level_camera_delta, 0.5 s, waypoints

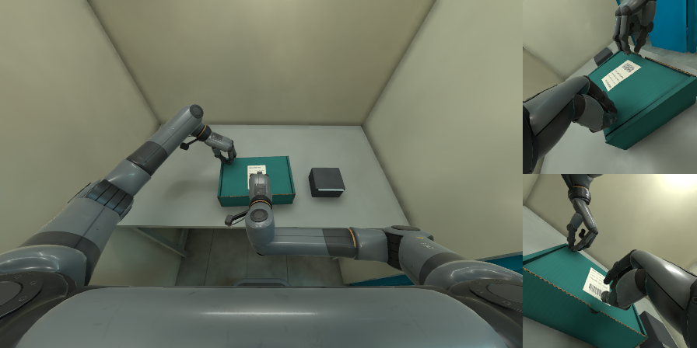R -17 548 340, 2 86 51, 0 -51 86, 13, tips 17 32 123, 25 62 125, 6 61 125, -13 41 66. L -143 570 475, 10 99 -7, -99 10 4, 0, tips 17 -41 122, 24 -53 125, 6 -50 124, -13 -41 61. Base. Head 0 54. Camera 678, 0 81 58, 100 0 0

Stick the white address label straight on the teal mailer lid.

R500500570466496501487t500506500i500491500m500491499r500500500 L500504500499500500500t501499499i500503499m500501500r500500499 B500500500
